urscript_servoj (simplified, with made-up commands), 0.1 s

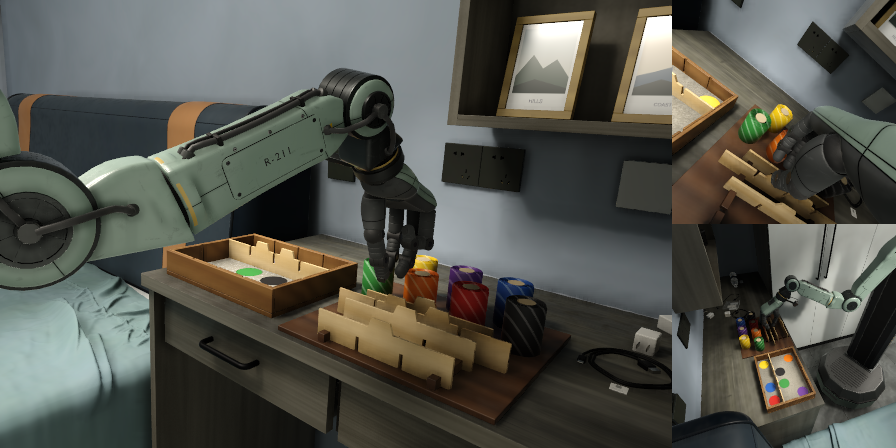R joints 39 21 95 11 -77 -16, 602 -354 104, 4 -2 -100, 92 -38 5, 12, tips 19 41 149, 31 72 150, 8 72 150, -13 49 80. Torso joints 626. Camera -85 -465 311, 94 27 -21, 29 -96 6
servoj([0.6843, 0.3666, 1.6495, 0.1853, -1.3489, -0.2739])
rq_move(229)
set_thumb([0.019, 0.041, 0.149])
set_index([0.031, 0.072, 0.150])
set_middle([0.008, 0.072, 0.150])
set_ring([-0.013, 0.049, 0.080])
set_torso([0.626])

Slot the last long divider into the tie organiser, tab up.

servoj([0.7154, 0.3708, 1.6284, 0.2056, -1.3435, -0.3015])
rq_move(228)
set_ring([-0.014, 0.049, 0.079])
